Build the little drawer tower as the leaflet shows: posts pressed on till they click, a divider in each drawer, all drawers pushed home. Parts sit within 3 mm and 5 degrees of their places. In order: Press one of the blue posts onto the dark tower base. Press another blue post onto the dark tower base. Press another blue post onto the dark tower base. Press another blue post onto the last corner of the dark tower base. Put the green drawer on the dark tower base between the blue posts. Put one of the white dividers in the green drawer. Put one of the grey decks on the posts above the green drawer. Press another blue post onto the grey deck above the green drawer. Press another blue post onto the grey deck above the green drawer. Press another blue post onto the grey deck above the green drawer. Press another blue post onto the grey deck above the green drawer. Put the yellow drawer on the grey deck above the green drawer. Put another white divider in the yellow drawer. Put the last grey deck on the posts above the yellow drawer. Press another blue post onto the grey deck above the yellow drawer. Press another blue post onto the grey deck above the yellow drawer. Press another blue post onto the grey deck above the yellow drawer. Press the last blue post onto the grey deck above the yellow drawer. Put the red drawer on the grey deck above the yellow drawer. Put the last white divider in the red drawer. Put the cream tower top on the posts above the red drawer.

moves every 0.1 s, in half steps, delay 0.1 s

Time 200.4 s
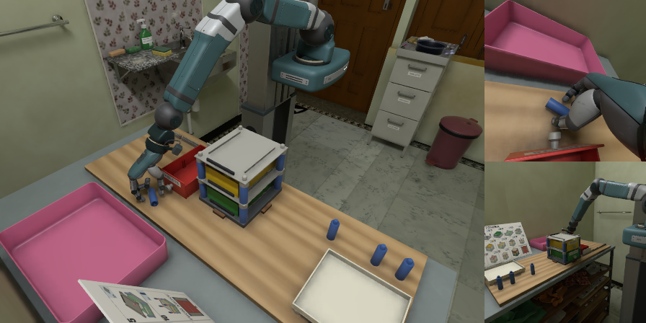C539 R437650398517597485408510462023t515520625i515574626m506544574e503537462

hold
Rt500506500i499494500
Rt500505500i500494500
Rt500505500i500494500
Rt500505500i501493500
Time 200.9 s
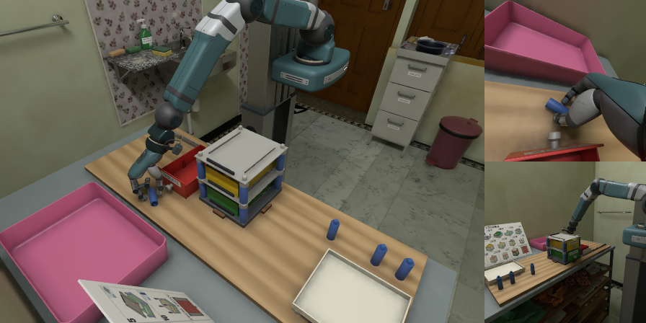C539 R437650398517597485408510462014t515526625i515568626m506544574e503537462

Rt500504500i501493500
Rt500502499i500496499
R500500500m500500498
hold
Rm500500497
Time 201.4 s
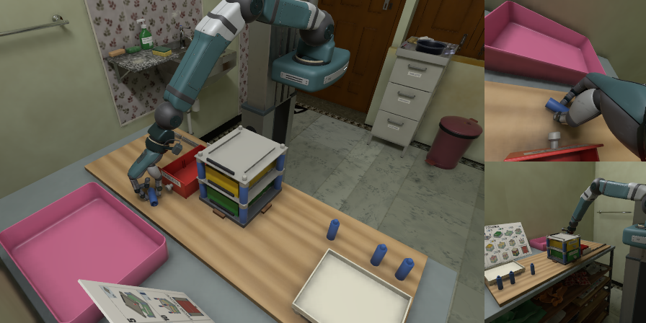C539 R437650398517597485408510462009t515529625i515562626m506544574e503537462

hold
hold
R497486503
R492474508500502500500
R482476519499504502500
R470486530497504505500
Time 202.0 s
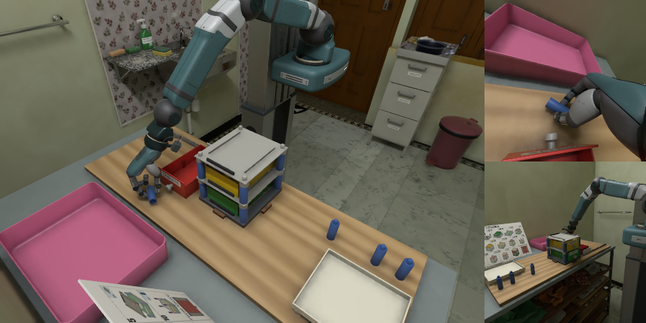C539 R436648399517597485408510463009t515529624i515562626m506544571e503535463

R455496544496506509500
R447504554496508511500
R454508548496506509500
R465510535498504507500
R482516519499504504500
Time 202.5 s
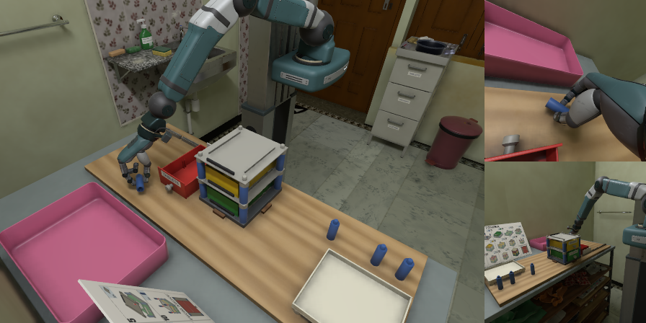C539 R425647410509598481405502468009t515529624i515562626m506544571e499534468

R494522508498504500500
R499516504492510500500
R499504504485518497500
R501500506481522496500
R501502506479524497500
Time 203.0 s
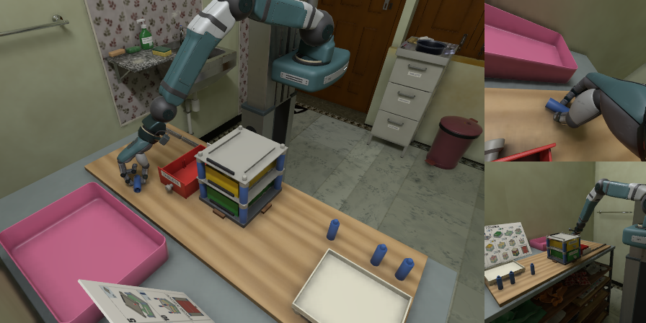C539 R422650412506596474403500476009t515529624i515562626m506544571e497537469

R501502504477526497500
R501502504475524498500
R501502506475524498500
R501504506475522500500
R503504505473520500500
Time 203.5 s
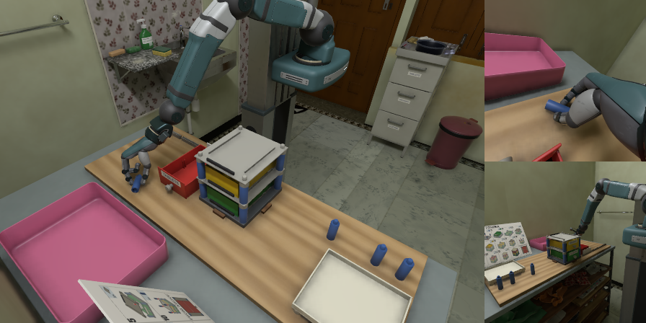C539 R422650412500588452400500499009t515529624i515562626m506544571e497537470

R503502505472520503500
R503504503476516502500
R502504501484512502500
R500502502492506500500
R500500500496502501500
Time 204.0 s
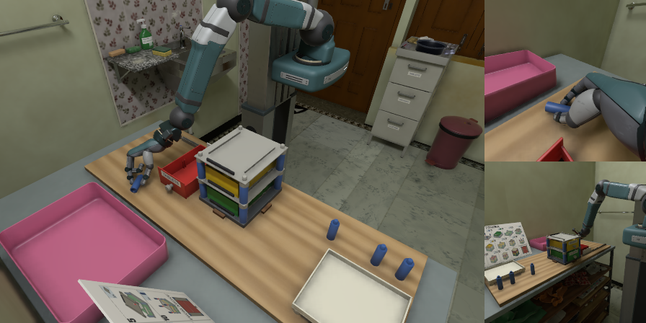C539 R422651413491576436401500514009t515529624i515562626m506544571e496539470

R500500500
hold
hold
hold
R500486500502500500500
R500472500504498499500
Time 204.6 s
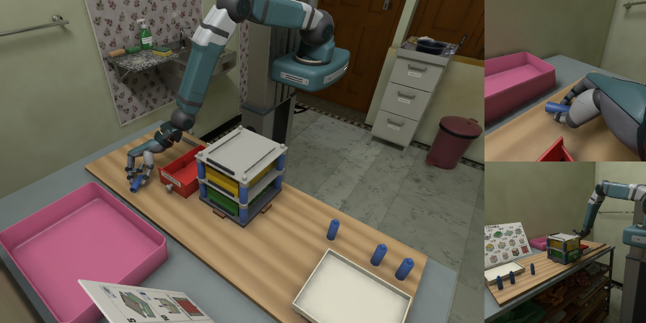C539 R422651413489574434401500516009t515529624i515562626m506544571e496539470

R500472500508494500500
R500476498515490501500
R499480494522484499500
R497478495528480497500
R497480497530478497500
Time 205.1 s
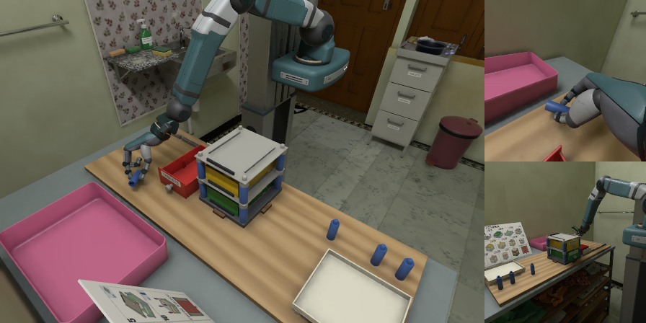C539 R422645413494581442400499508009t515529624i515562626m506544571e498533471

R497480495529476499500
R499486494527474502500
R501490494524474505500
R501494496522474507500
R501496496523472509500
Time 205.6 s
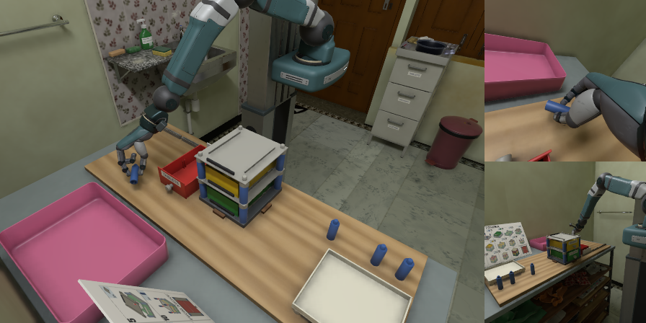C539 R422641412504593463401499488009t515529624i515562626m506544571e499530471

R499496494523472509500
R501496494520472507500
R501496496520472507500
R501496496520472507500
R501496496520472507500
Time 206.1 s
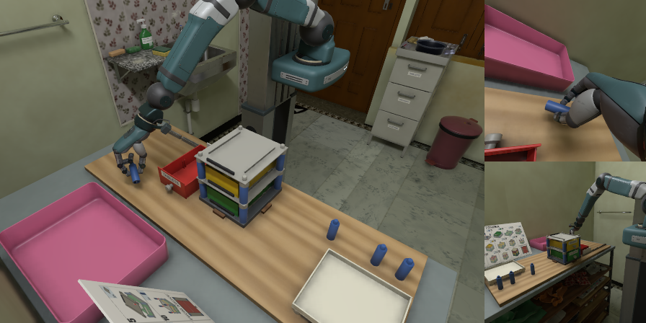C539 R422640412503599486409497459009t515529624i515562626m506544571e500530470

R503496495520470507500
R503498497519470510500
R501498498517472510500
R503500497515472513500
R505502497514472517500
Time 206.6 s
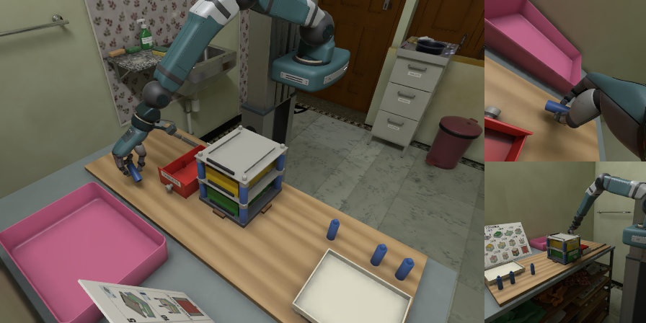C539 R422639412495600505423499436009t515529624i515562626m506544571e500530469

R505502497513472520500
R503500497513472520500
R504502499513472520500
R506502499515472519500
R506502499515474519500
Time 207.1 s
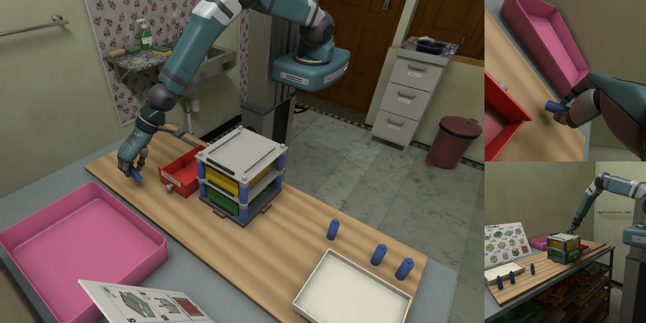C539 R422640411477597513442497419009t515529624i515562626m506544571e501529468

R504502499513474520500
R504502499513474521500
R504504501512476524500
R506506501508478527500
R506508501507478527500
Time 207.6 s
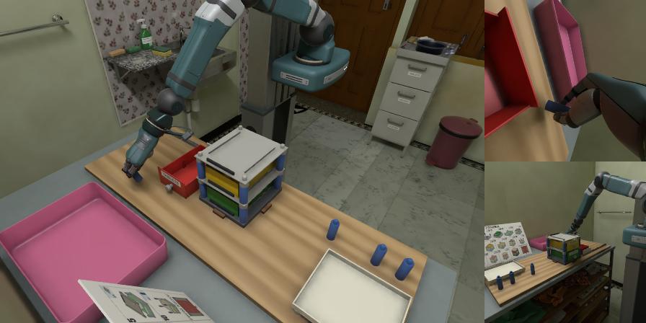C539 R423640411453587516466499406009t515529624i515562626m506544571e502529467

R506508501507480529500
R505508503507480529500
R505506503508484525500
R502506501506488517500
R502504500502494510500
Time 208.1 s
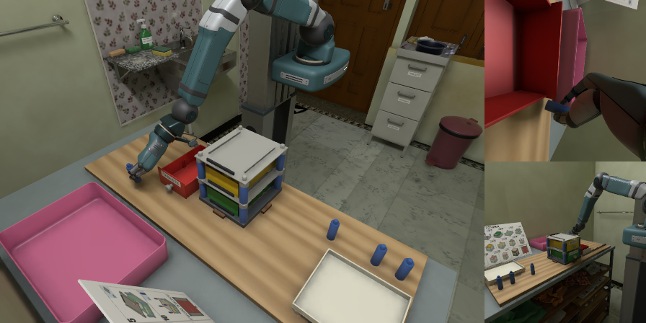C539 R423641411430570511484500401009t515529624i515562626m506544571e503530466

R500502500
hold
hold
hold
hold
R504506501503498503500
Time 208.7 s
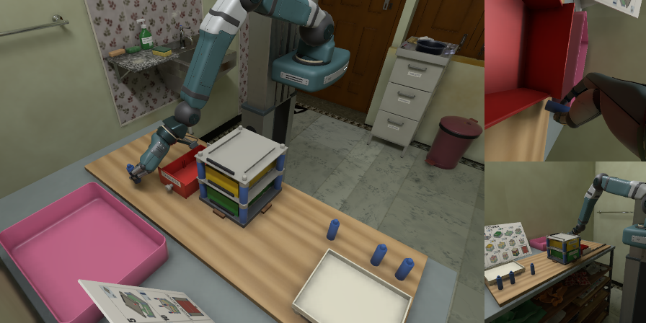C539 R423642411426567510487500401009t515529624i515562626m506544571e502531466

R506512501505494505500
R504516501505494505500
R502516500503496503500
R502514500
R502512500
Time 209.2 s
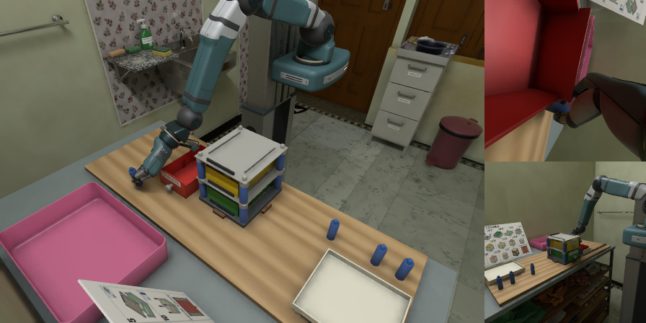C539 R424645411424564509490503401009t515529624i515562626m506544571e502533465

hold
R500504502
hold
hold
Rt501502500
